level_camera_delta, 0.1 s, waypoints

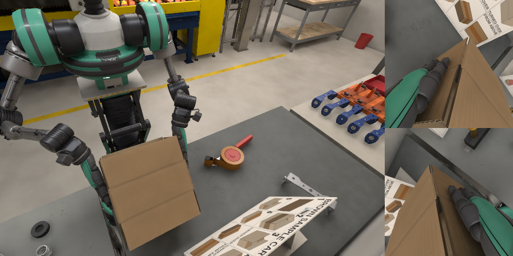R -177 577 345, 88 40 25, -20 81 -55, 30, tips 56 104 74, 27 144 96, 5 154 101, -17 146 97, -40 123 86. L -63 579 413, -68 39 -62, -57 -81 12, 30, tips 56 -104 74, 27 -143 96, 4 -154 101, -18 -145 97, -40 -122 86. Base. Camera 796, 5 70 71, 100 -7 0

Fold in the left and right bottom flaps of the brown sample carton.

R516492497534498517498t500500500i500498502m500497504r500496504l500499500 L512491493532503520499t501500500i500500500m500500501r501502503l501503503 B500500500
